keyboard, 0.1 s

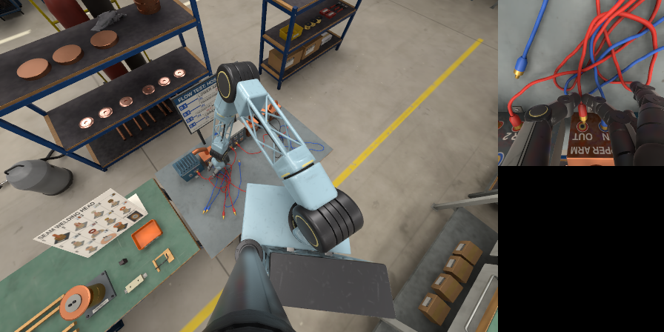R -197 1121 466, -9 99 11, -79 0 -61, 0, tips 0 -12 176, 30 95 176, 0 10 179, -30 95 176. Base. Head 5 68. Camera 1181, 0 92 38, 100 0 0

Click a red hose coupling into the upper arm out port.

-
